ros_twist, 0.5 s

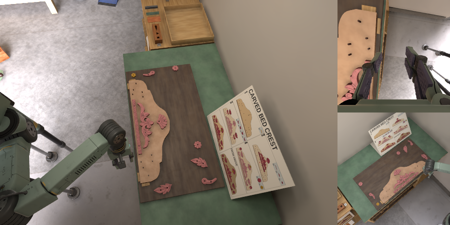R 662 -80 97, 2 -16 -99, -94 -33 4, 50. Base. Camera 836 -289 1004, 2 45 -90, 100 2 3

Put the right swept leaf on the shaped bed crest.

twist: {linear: {x: 0.243, y: 0.022, z: -0.006}, angular: {x: -0.60, y: -0.17, z: 0.52}}
gripper: {position: 0.050}
cmd_vel: {linear: {x: 0.000, y: 0.000}, angular: {z: 0.000}}
